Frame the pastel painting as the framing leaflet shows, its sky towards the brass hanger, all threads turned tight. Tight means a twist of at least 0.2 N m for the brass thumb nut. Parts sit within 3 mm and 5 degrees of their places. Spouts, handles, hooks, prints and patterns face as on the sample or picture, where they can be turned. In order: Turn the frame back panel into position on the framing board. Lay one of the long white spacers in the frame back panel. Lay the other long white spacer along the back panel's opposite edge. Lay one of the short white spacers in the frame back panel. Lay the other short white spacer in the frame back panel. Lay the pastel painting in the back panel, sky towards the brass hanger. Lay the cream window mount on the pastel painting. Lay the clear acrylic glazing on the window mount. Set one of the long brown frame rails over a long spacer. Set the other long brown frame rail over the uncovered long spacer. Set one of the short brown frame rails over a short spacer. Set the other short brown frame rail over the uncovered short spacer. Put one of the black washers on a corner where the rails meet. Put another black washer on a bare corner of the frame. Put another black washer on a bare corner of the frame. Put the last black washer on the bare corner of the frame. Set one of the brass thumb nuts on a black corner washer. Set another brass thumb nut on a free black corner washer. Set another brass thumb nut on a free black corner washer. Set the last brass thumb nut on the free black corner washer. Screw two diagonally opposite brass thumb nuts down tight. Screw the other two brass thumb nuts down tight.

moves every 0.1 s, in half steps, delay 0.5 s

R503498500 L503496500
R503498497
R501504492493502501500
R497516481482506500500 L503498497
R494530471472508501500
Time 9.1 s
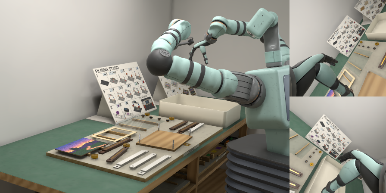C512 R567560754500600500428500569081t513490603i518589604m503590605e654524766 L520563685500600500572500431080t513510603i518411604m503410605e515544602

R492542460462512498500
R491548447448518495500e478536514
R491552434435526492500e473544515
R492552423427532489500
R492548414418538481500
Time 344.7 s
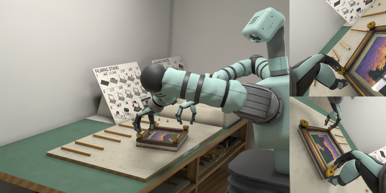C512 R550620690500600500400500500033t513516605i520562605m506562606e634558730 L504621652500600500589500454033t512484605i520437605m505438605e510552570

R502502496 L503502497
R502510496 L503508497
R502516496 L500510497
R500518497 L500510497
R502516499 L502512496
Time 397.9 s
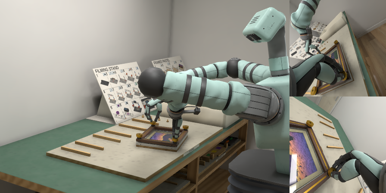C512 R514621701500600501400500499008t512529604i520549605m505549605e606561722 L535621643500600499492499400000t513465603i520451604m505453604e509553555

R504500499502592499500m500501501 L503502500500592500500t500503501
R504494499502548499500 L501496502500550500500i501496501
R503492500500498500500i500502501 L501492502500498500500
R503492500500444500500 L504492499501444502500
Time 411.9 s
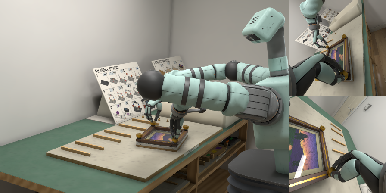C512 R514621702501600501411502454009t512529604i520550606m505550605e606565722 L535621642501600499539499408008t513471604i520450606m506450605e508556557

hold
hold
R502502499 L500502500
R503508497 L500508500
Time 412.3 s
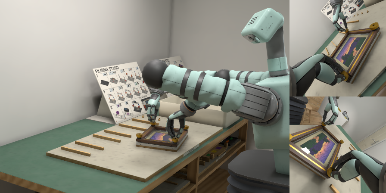C512 R514621702500600499457499410009t512529604i520550606m505550605e594574714 L535621643500600500586500449008t513471604i520450606m506450605e512550575

R503508497500532500500 L502508499500532500500
R504504499502576499500 L503504497499576498500
R503504500502600499500 L502504496499600498500i501500500e477538406
R503504500501608502500 L500504497500608500500
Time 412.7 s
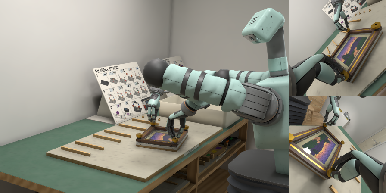C512 R514621701500600500457500409009t512529604i520550606m505550605e593574713 L535621643500600500586500450008t513471604i520450606m506450605e513549576

R503504500500604503500i500500499 L500506497499604498500
R504504499498596501500 L500506497499598498500
R504504499498592501500i500499499 L499506498500594500500
R502504499498590501500 L496504501500590500500e496528495
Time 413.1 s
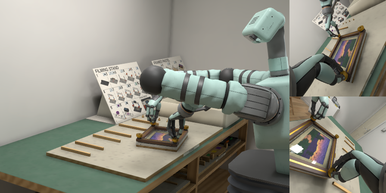C512 R514622701501600501427502431009t512529604i520550606m505550605e600573718 L535621643500600499563500422008t513471604i520450606m506450605e510554568

R502504499498592501500 L497504500500590500500
R504504499500598500500t500501500 L499504498502598499500
R504502499500604500500t501506498i499497499m500498499e436480450 L502504499502604499500
R502502499500608500500t501510497i499494498m500496499 L502504499500608500500i499501499
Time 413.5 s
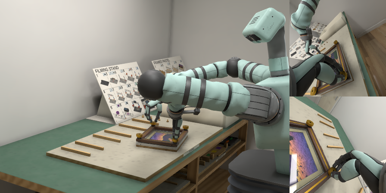C512 R514622701501600501400501500010t512529604i520551605m505550605e606561722 L535622643500600499491499400007t513471604i520450605m505451605e508555555

R503502497500600500500t501512496i498493498m500496498 L500502500500600500500
R504496499502562499500 L501496502500562500500
R504490499502514499500t502510496i498493498 L504492502500516500500
R506490500500460500500t502508497i499493498m500501500 L504490502500460503500i500499501
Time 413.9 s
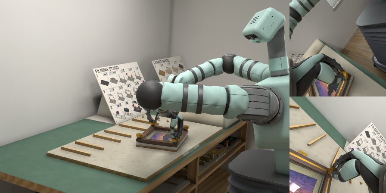C512 R514622701500600500425500566009t512529604i521552605m505550604e599556717 L535622643500600500428500431008t513471604i520450605m506450605e508563556

R504492499498416501500t500493502i500498500m500504503e555512555 L504492499500414503500
R504496499500396500500e565520560 L505496496500396500500
R503496497500394500500 L502498499500394500500
R502498499498400501500t500497501i500501500 L500498500501400502500
